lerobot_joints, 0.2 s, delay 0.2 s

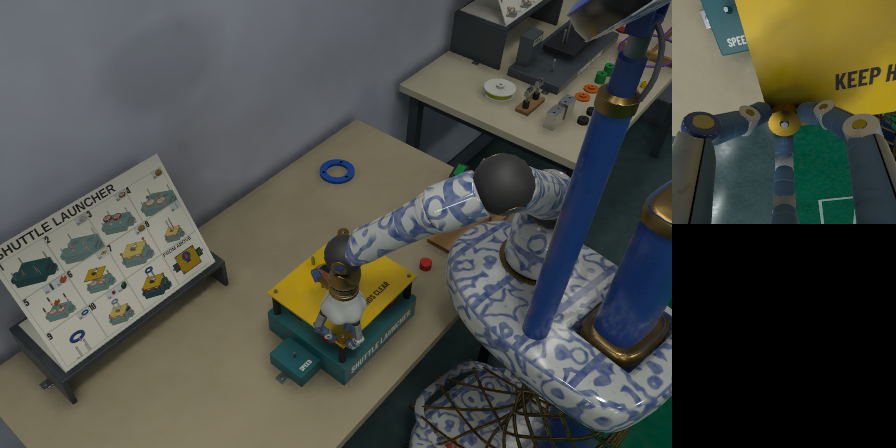R joints -105 46 -44 108 45 45 155, 207 423 900, 0 0 -100, -50 -86 0, 25, tips 0 -21 146, 18 11 147, -17 10 147. Torso joints 587. Base. Camera -418 936 2022, 56 -44 -70, -62 -78 0
{"j1.pos": -104.7, "j2.pos": 46.3, "j3.pos": -44.5, "j4.pos": 107.9, "j5.pos": 45.2, "j6.pos": 45.3, "j7.pos": 155.4, "grip.pos": 18, "thumb_x.pos": 0.0, "thumb_y.pos": -21.3, "thumb_z.pos": 146.2, "index_x.pos": 17.8, "index_y.pos": 11.5, "index_z.pos": 146.9, "middle_x.pos": -16.8, "middle_y.pos": 10.3, "middle_z.pos": 147.3, "t1.pos": 586.8, "forward.pos": 0.0, "left.pos": 0.0, "turn_left.pos": 0.0}

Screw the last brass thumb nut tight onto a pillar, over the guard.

{"j1.pos": -96.9, "j2.pos": 42.1, "j3.pos": -33.4, "j4.pos": 107.7, "j5.pos": 33.9, "j6.pos": 40.7, "j7.pos": 111.9, "grip.pos": 23, "thumb_x.pos": 0.0, "thumb_y.pos": -24.0, "thumb_z.pos": 146.1, "index_x.pos": 22.8, "index_y.pos": 12.3, "index_z.pos": 146.8, "middle_x.pos": -20.4, "middle_y.pos": 12.9, "middle_z.pos": 147.1, "t1.pos": 587.2, "forward.pos": 0.0, "left.pos": 0.0, "turn_left.pos": 0.0}
